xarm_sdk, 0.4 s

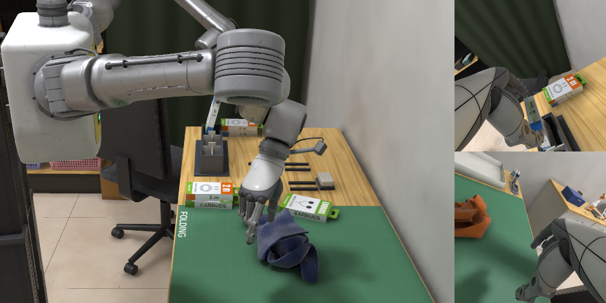R 446 -338 1014, -1 0 -100, -72 -70 1, 53, tips 11 4 134, 16 99 135, 7 47 80, -11 44 71. L 530 465 1020, 9 1 -100, -15 -99 -2, 44, tips 12 -10 134, 17 -92 136, 7 -48 73, -11 -44 66. Base. Camera 143 -1241 1636, 22 88 -43, 97 -23 2
right.set_servo_cartesian([445.8, -337.7, 1013.8, 179.6, 0.1, -45.8])
right.set_gripper_position(433)
right.move_thumb(10.9, 3.8, 134.2)
right.move_index(16.2, 98.8, 135.3)
right.move_middle(6.6, 47.0, 80.2)
right.move_ring(-11.0, 43.8, 71.0)
left.set_servo_cartesian([530.4, 465.3, 1020.1, -178.7, -5.1, -8.6])
left.set_gripper_position(359)
left.move_thumb(11.9, -10.0, 133.9)
left.move_index(16.7, -92.4, 135.5)
left.move_middle(7.0, -47.7, 73.3)
left.move_ring(-10.5, -44.4, 65.6)
base.move(0.0, 0.0, 0.0)

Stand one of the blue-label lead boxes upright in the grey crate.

right.set_servo_cartesian([445.6, -337.6, 1013.9, 179.6, 0.1, -45.8])
right.move_thumb(10.7, 3.8, 134.1)
right.move_index(16.2, 98.2, 135.3)
right.move_middle(6.6, 47.1, 80.4)
right.move_ring(-11.0, 43.8, 71.1)
left.set_servo_cartesian([534.3, 464.2, 1009.4, -178.7, -5.2, -8.6])
left.set_gripper_position(235)
left.move_thumb(10.9, -14.0, 134.1)
left.move_index(16.9, -89.1, 135.6)
left.move_middle(7.0, -47.8, 73.3)
left.move_ring(-10.5, -44.3, 65.6)
base.move(-0.1, 0.0, 0.0)
